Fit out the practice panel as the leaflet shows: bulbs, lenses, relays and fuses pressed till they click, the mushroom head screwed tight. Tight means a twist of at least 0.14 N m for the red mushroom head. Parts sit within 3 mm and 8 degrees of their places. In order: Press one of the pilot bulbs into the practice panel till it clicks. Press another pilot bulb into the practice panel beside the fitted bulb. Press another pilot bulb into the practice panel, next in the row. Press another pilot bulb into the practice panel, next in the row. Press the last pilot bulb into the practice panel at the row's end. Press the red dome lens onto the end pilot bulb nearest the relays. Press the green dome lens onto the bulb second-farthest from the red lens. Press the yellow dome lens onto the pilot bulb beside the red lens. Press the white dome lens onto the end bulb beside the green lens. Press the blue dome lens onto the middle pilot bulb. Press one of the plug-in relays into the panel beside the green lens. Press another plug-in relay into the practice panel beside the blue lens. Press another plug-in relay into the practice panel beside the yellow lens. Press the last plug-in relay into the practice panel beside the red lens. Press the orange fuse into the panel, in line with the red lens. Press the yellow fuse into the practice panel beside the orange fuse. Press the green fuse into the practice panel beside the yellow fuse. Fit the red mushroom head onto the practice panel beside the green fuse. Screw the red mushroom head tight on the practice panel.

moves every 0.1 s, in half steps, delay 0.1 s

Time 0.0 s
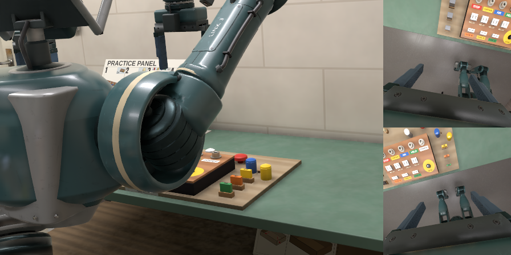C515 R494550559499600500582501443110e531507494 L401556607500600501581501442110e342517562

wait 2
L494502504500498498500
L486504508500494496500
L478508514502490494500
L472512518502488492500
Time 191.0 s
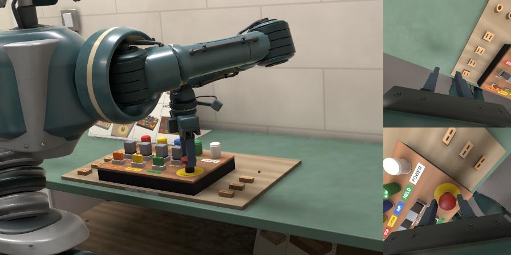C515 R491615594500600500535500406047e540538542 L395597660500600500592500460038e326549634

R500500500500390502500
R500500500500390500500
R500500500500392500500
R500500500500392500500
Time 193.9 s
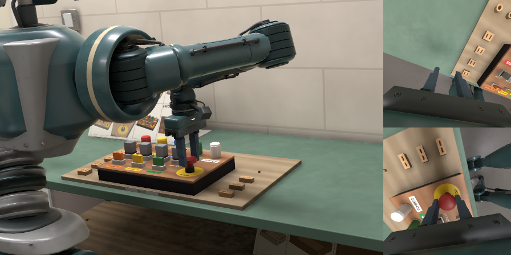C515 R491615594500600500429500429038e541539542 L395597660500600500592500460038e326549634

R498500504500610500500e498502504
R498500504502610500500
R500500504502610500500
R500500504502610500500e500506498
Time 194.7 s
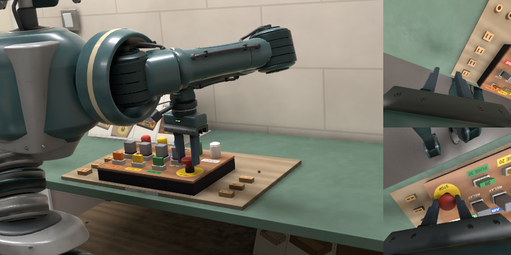C515 R490616594499600500433500574038e541542541 L395596660500600500592500460038e326550634

R500500502500612498500
R502500502500612500500
R502500502500610500500e500502498 Le498500500
R502500502500602500510
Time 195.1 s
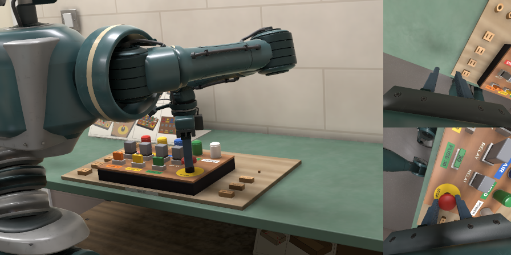C515 R490616594499600500509500600038e541543541 L395597660500600500592500460038e326549634

R500500502500562500509
R500500500500514500500
R500500500500456500500
R500500500500414500500
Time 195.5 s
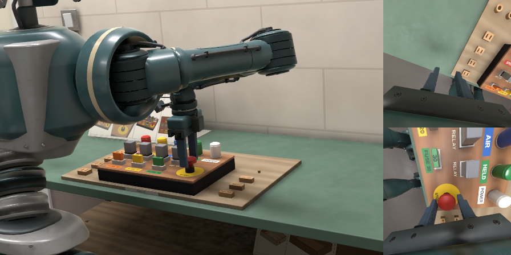C515 R490616594499600500540500592047e541543541 L395597660500600500592500460038e326549634

R500500500500394500500
R500500500500392500500e496490506
R500500500500390500500
R500500500500392500500
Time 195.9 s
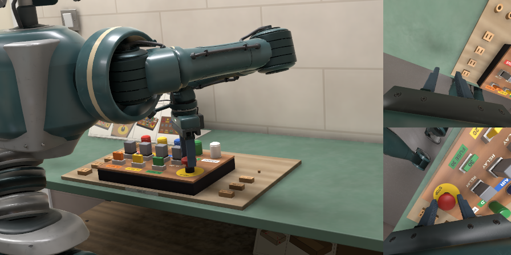C515 R491616594500600500465500594047e541542541 L395596660500600500592500460038e326549634

R500500500500390500500
R500500500500390500500
R500500500500390500500e500490500
R500500500500392500500
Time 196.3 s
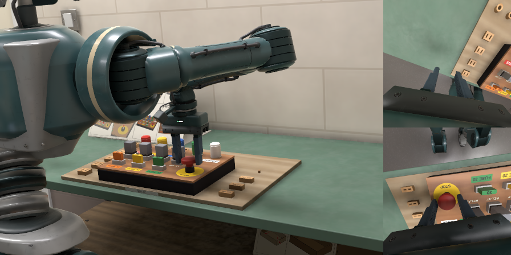C515 R491616594500600500408500538047e541541541 L395597660500600500592500460038e326548634

R500498500500392500500
R500498500500390502500
R500500500500390502500e500492500
R500500500500392500500
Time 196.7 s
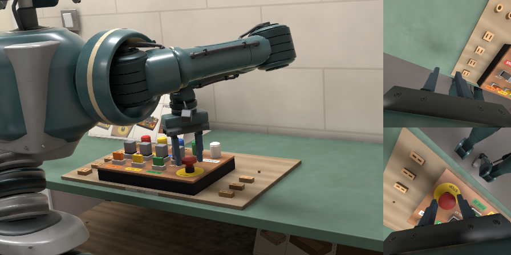C515 R491616594499600500408500460047e541540541 L395597660500600500592500460038e326549634

R500500500500390500500
R500502500500390500500
R500500500500392500500
R500500500500392500500e500492500
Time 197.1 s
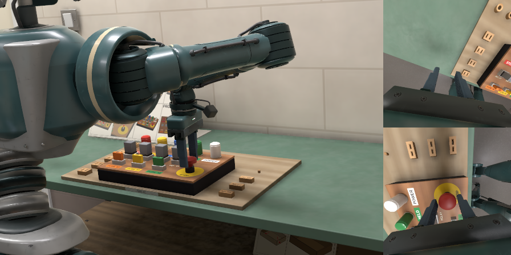C515 R490616594500600501465500406047e540539542 L395597660500600500592500460038e326549634

R500500500500390500500
R500500500500392500500
R500500500498390500500
R500500500498392500500e498492504
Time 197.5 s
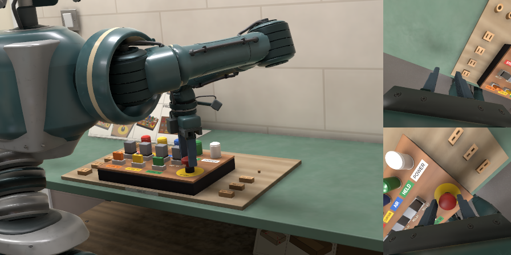C515 R491616594500600501544501410047e540538542 L395597660500600500592500460038e326549634

R500500500500392500500
R500500500500392500500
R500500500500390500500
R500500500500390500500
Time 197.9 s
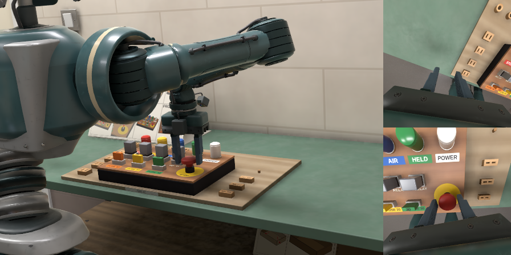C515 R490616594500600500595500469047e540538542 L395597660500600500592500460038e326549634

R500500500500390500500e500492500
R500500500498400500487
R500500500498434500500
R500502500500474500500
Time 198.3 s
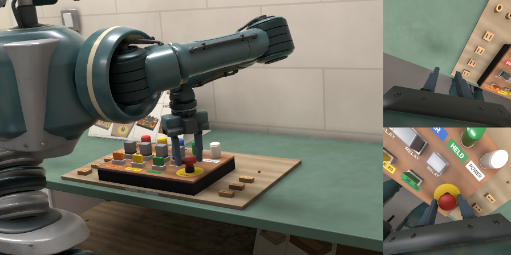C515 R490616594500600500590500543042e540537543 L395597660500600500592500460038e326548634

R500502500500494500500
hold
R500502500500500500495
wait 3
R500502500500546500500
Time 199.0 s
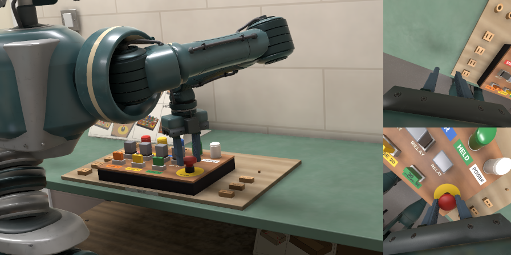C515 R490616594500600500588500548038e540537543 L395597660500600500592500460038e326548634

R500502500500590500500
R500502500500610500500e500498500
R500502500500606500500
R500502500500580500500
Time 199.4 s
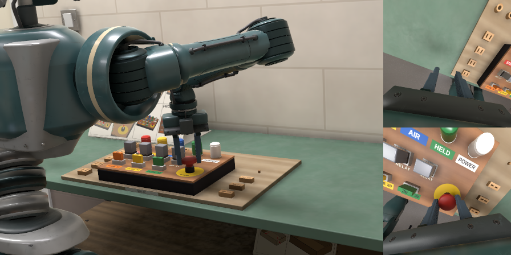C515 R491616594500600500600500498038e540537542 L395597660500600500592500460038e326548634

R500502500500552500500
R500502500500540500500
R500502500500538500500
R500502500500536500500
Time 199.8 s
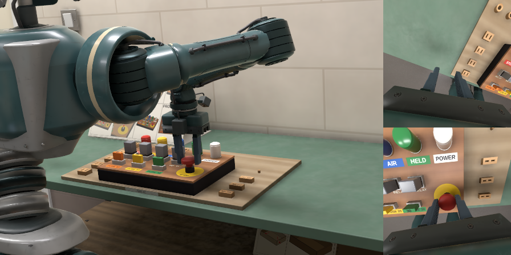C515 R491616594499600500588501453038e540538542 L395597660500600500592500460038e326548634

R498502500500542500500
R498502500500566498500
R498502500500588498500e498500504
R498502500500578500500
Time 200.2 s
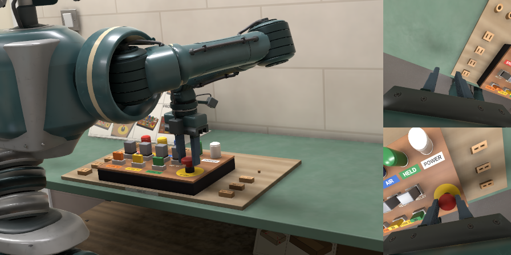C515 R491616594500600500566501425038e540538542 L395597660500600500592500460038e326548634

R498502500500552500500
R498502500500540500500
R498502500500536500500
R498502502500536500500
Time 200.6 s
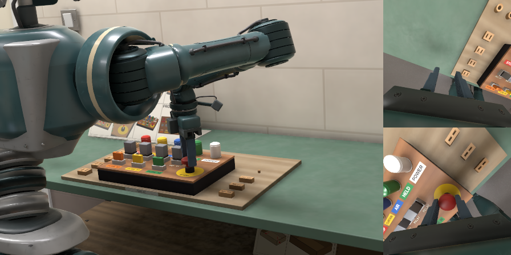C515 R491616594500600500527500404038e540538542 L395597660500600500592500460038e326548634

R498502502500542500500
R498502502500566500500e500498502
R498502502500592500500 Le502510500
R498502502500608500500
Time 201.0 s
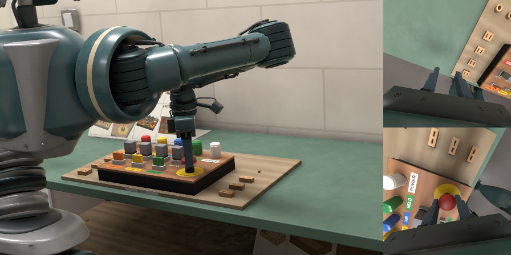C515 R491616594500600500491500400038e540539542 L395596660500600500592500460038e326548634

R498500502502610500500
R498500502502610500500e500500500
R498500504502610500500
R498500504502610500500
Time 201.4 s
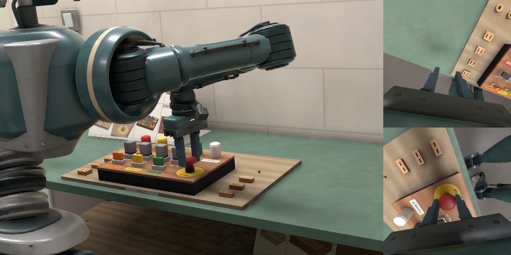C515 R491616594500600500422500437038e540540542 L395596660500600500592500460038e326550634

R498500504502610500500
R500500504502610498500e500504500
R500500504502606498500
R500500504502580498500
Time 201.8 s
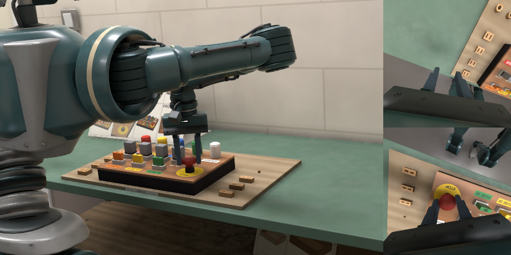C515 R491616594499600500401499513038e541541541 L395597660500600500592500460038e326550634

R500500504502552498500
R500500504500540498500e500496502
R500500504500536498500
R500500504500536498500
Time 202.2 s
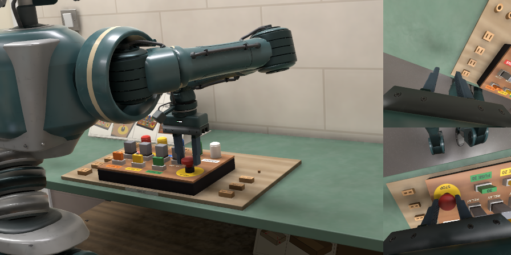C515 R490616594499600500417499556038e541541541 L395597660500600500592500460038e326550634

R502500504500542498500
R502500504500566498500
R502500504500592498500e498500504
R502500502500608498500
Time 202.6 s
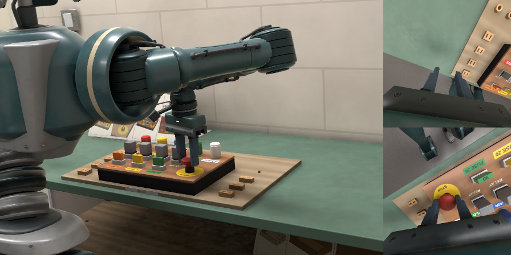C515 R490616594499600500442499582038e541542541 L395597660500600500592500460038e326550634

R502500502500606498500
R502500502500580498500
R502500502500552500500
R502500502500538500500
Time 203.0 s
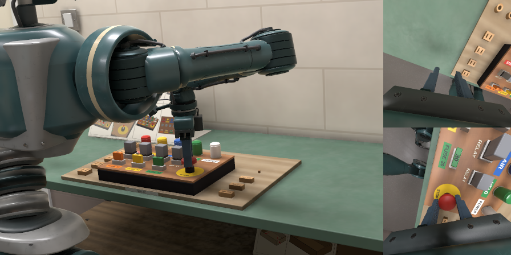C515 R490616594499600501510499599038e541543541 L395597660500600500592500460038e326549634

R502500502500536500500e500496502
R502500502500536498500
R502500502500534498510
R502500500500520500509
